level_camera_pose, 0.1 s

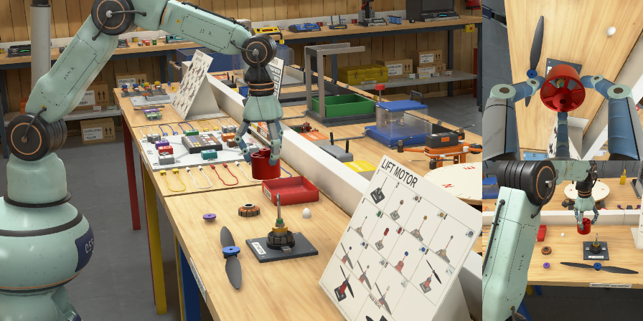R 29 450 1787, 0 100 -1, 99 0 -11, 62, tips 0 -39 146, 34 20 146, -33 19 146. Base. Camera 662, -2 25 97, 100 6 0
R507612697500600499599500489062t500500500i500500500m500500500 B500500500

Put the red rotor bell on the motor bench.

R504621705499600500599501487047t500517495i480486493m520488493
